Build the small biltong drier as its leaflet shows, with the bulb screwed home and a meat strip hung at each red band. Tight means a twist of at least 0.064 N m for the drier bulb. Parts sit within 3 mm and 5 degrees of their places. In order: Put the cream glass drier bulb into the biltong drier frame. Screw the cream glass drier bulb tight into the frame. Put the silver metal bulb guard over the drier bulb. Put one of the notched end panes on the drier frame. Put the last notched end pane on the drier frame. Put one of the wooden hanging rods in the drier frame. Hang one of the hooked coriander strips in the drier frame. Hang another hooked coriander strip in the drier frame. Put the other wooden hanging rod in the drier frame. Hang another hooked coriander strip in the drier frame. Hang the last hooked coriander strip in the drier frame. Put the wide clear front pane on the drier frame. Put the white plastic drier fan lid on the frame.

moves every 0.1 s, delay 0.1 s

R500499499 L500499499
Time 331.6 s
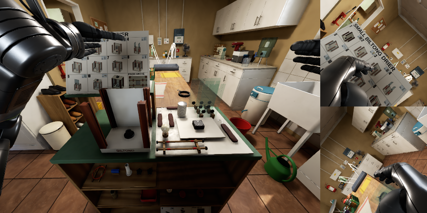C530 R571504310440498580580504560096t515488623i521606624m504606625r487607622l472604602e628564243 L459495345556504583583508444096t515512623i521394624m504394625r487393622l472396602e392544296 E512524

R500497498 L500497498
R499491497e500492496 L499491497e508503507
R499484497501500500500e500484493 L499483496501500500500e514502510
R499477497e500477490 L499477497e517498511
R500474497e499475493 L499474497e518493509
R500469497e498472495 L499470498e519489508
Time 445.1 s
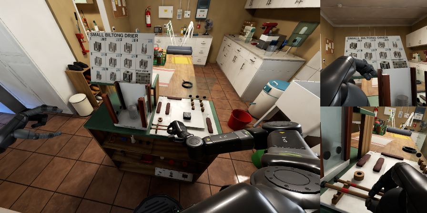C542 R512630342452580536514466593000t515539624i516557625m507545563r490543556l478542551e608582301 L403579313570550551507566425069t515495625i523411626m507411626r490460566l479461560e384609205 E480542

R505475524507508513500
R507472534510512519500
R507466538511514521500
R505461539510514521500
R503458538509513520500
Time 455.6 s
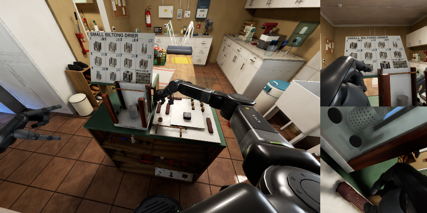C542 R497628397503595531401498516008t516530624i515564626m507544574r490540566l479539560e575573327 L403579313570550551507566425072t515512623i516394624m506456574r490460566l479461560e384609204 E480542

Rt500497500i500502500
Rt500491500i500508500
Rt500490500i500509500
hold
hold
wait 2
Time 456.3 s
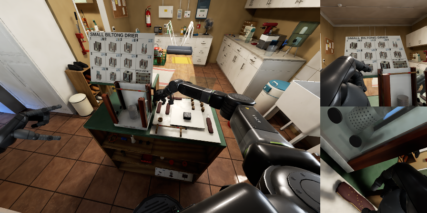C542 R497628397503595531401498516023t515520624i515573626m507544574r490540566l479539560e575573327 L403579313570550551507566425072t515512623i516394624m506456574r490460566l479461560e384609204 E480542

hold
R501500499
R500507499
R499516499499499501500
R499520499
R500519499
R501516499
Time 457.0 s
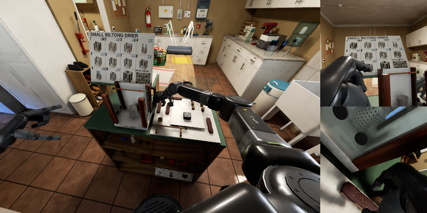C542 R497634397502595530401498515023t515520624i515573626m507544574r490540566l479539560e573576326 L403579313570550551507566425072t515512623i516394624m506456574r490460566l479461560e384609204 E480542

R501514499
R501509499
hold
hold
hold
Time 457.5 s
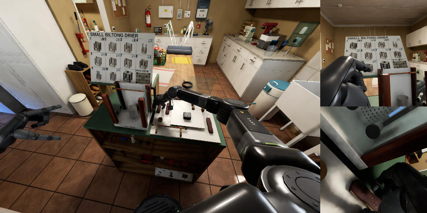C542 R497638397502595531401497515023t515520624i515573626m507544574r490540566l479539560e572579326 L403579313570550551507566425072t515512623i516394624m506456574r490460566l479461560e384609205 E480542

Rt500501501i500498500 L510492505499500506500t500496501i499501500
Rt500505500i500495500 L520484511497501513500t500488502i499506502
Ri500495500 L534474516496501523500t500483502i500511502
Rt500506500i499494500 L543471517496500528500t500485500i500515501
Rt501505500i500494500 L550470516497500532500t500489500i500512500e474454544
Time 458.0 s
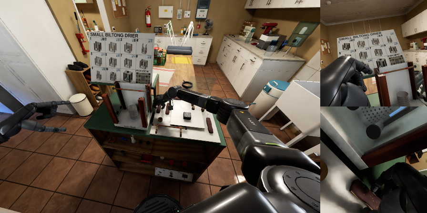C542 R497638397502595530401498515018t514523624i515568626m507544574r490540566l479539560e572578326 L413572318556568547490562422050t515496625i515406626m506456574r490460566l479461560e374596212 E480542

Rt501505500i500494500 L554471514498499533500t500490500i500509500e486463560
Rt501506500 L556473513499498534500t500487500i500511500e498470574
Rt501507498i501493498r500500499 L559474512501498534500t500486500i500511500
Rt502514497i502487496m500500497r500500497l500500497 L561477510503498534500i500510500
Rt502520494i503481493l501500497 L562479509504498534500t500493500i500511500
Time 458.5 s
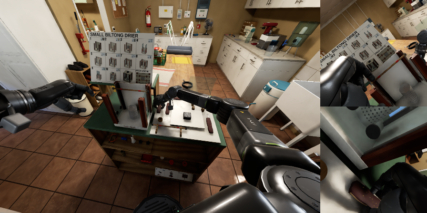C542 R497638397502595530401498515014t514525625i515564626m507544574r490540565l478539559e572578326 L437561324511588547461547421024t515479624i515422626m506456574r490460566l479461560e374580246 E480542

Rm500500497r500500497 L564483508505497534500t500500499i500505499r500500499
R500499499t503521494i503482494m500500497r500500497l501501497 L564486508506497533500t500502500i500502500
R500491499m500500497 L561492508508497532500t500501500i500502500
R500481499m500500497r500500497 L555497510509497529500t501493499i501508499m500500499r500500499l500500499
R500470499t501515496i501487496m500500497r500500497l500500498 L538504511508497521500t500499500i500502500m499500500r500500501l501500500
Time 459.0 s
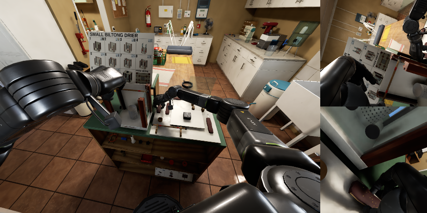C542 R497637396502595530401498515013t515526624i516563625m507544569r490540561l479540555e572578325 L461556328467578554445531422021t515478624i515428626m506456574r490460566l479461560e391562275 E480542

R501465498t501510498i501492498m500500497l500500498e507481503 L521508511506498513500t500498500i500503500m499500500
R507467493496501500500m500500497r500501497l500500498e510483501 L505507507503499506500t500493499i500507499m500500498r500500499l500500499
R514470486491502501500i501491498m500500497l500501498e516484498 Lt500500501i500499500m501500500r499500500l500499500
R524469478483505501500t501510498m500500497 L499500499l500500501
R530464472478507502500t501512498i501488497m500501498r499501499 Li499495501m500500502r500500501l500500501
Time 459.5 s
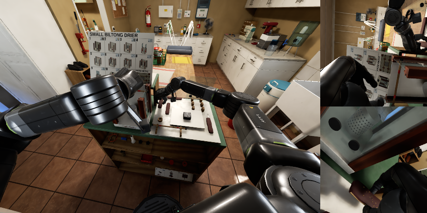C542 R502622392502598520402498518014t515526624i515564626m507544564r491541557l479541552e579569325 L469558333454567558442527423014t515474625i516432625m507457573r490460566l479461559e403556283 E480542

R527457469473510501500t501513497i502486496l500501499 Lt500502500
R521454468471512500500t501515496i502485495r499501499
R508451469470514499500t502518495i503483494r500502499
R499450471470516498500t501519495i503482494
R488449473470518496500t501520494i503481493
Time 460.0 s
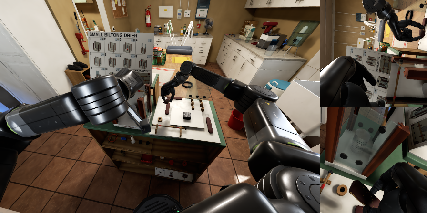C542 R510601376500597475407510536013t515526625i515563626m507545563r490543556l478542551e584561324 L469558333454567558442527423017t515476625i515430626m506457574r490460566l478461560e402556283 E480542

R480449476471519495500e480474509
R472451478473520494500t502520494
R467454479474521492500t502517495i503484495
R462458479476521491500t502512497i502489497
R457460480478521490500t501510498i501491498
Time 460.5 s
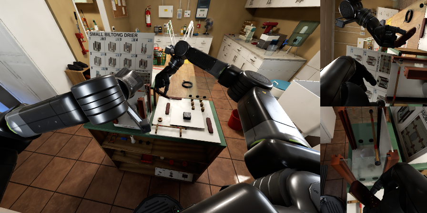C542 R497578365494577437425539554014t514526624i516564626m507545563r490543556l478542551e572549329 L469558333454567558442527423017t515476625i515430626m506457574r490460566l478461560e403556283 E480542

R454464481480521489500
R451467481480522488500t501510498
R449472480481523487500t501511498i502489497e456478502
R447477479482523486500t501509498i502490497e453479500
R447483478483523485500e453482497
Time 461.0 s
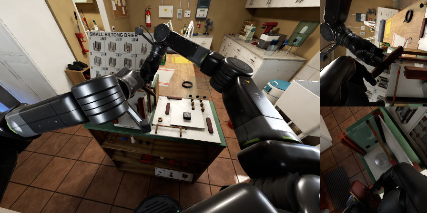C542 R474563355481556420457569558014t515526625i515564626m507545563r490543556l478542551e553540331 L469558333454567558442527423017t515476625i515430626m506457574r490460566l478461560e403556283 E480542

R449488477483522485500
R459495479487519487500t501512497i501489497
R471499483490514490500t501514496i501487496
R485501490495508494500t501516496i502485496
R494500495t501510498i502491498
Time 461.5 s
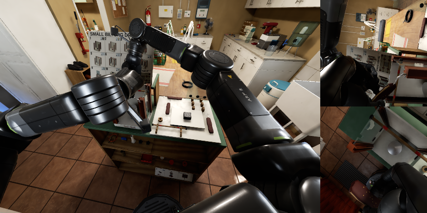C542 R456560347468545416487585550013t514526624i515564626m507545563r490543556l478542551e538536329 L469558333454567558442527423017t515476625i515430626m506457574r490460566l478461560e403556284 E480542

hold
R501499499500500500500t501509498i501490497
L500499499
hold
hold
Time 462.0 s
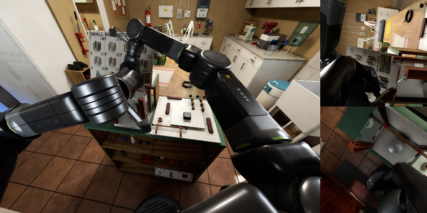C542 R456560347468544416488586550014t514526624i515564626m507545563r490543556l478542551e537536329 L469558333454567558442527423017t515476625i515430626m506457574r490460566l478461560e403556284 E480542

hold
R499499498
L500498498
hold
R500499498
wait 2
L497504502
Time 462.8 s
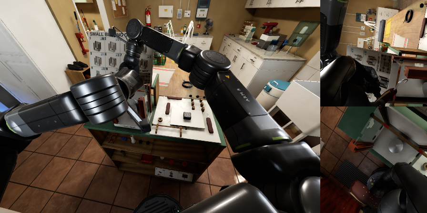C542 R455561347468544416488586550014t514526624i515564626m507545563r490543556l478542551e537536329 L469558333454567558442527423017t515476625i515430626m506457574r490460566l478461560e403556284 E480542

L493510506500501501500
L490513509
L490513510
L491511509
L493510508
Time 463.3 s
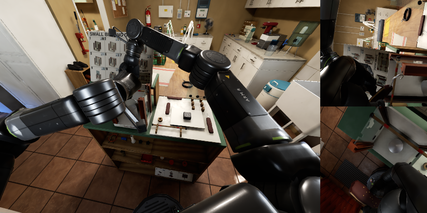C542 R455561347468544416488586550014t514526624i515564626m507545563r490543556l478542551e537536329 L466563336454567558441526423017t515476625i515430626m506457574r490460566l478461560e399560281 E480542

hold
L499502501
hold
hold
hold
Lt500496500i500504500
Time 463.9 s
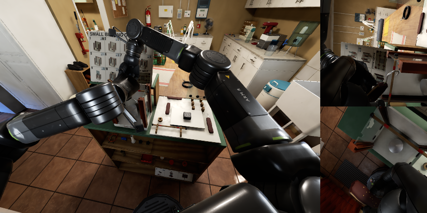C542 R455560347468544416488586550014t514526624i515564626m507545563r490543556l478542551e537536329 L464565338454567558441526423017t515476625i515430626m506457574r490460566l478461560e398562280 E480542

Lt500494500i500507500
Lt500494500
Lt500495500i501507500
Lt500496500i501507500
Lt500495500i501507500
Lt500495500i501507500
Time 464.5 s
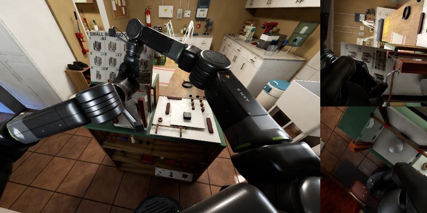C542 R455561347468544416488586550014t514526624i515564626m507545563r490543556l478542551e537536329 L464565338454567558441526423004t515468625i516441626m506457574r490460566l478461560e398562280 E480542

Lt500498499i500504499
Lt500494498i501508497m500500498r500500498l500500499
Lt501489496i502511495m500500497r500500497l501500497
L500499499t501487496i502511496m500500497
Lt501486496i502512496m500500497r500500497l501499497
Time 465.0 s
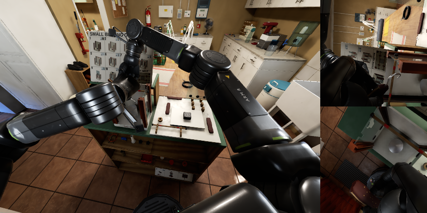C542 R455561347468544416488586550014t514526624i515564626m507545563r490543556l478542551e537536329 L464565338454567558441526423002t515467624i516443626m506456572r490460564l479461558e398562280 E480542

Lt501487496m500500497r500500497l501499497
Lm500500497
Lt501488496m500500497r500500497l500500498
hold
Rt501505499i501495499 Lm500500497r500499497l500500498
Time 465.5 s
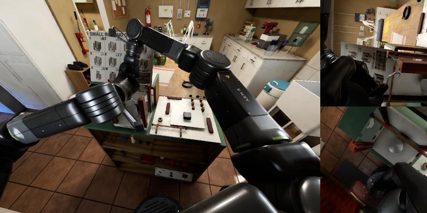C542 R455561347468544416488586550014t514526624i515564626m507545563r490543556l478542551e537536329 L464565338454567558441526423002t515466624i516443626m506456568r490460560l479460554e398562280 E480542

Rt501500500i500499500
Rt500499500i500501500 Lm500500497r500499498l500499498
Rt500498500i500501500
Rt500498500i500502500 Lm500499498r499499498
Rt500497500i500503500
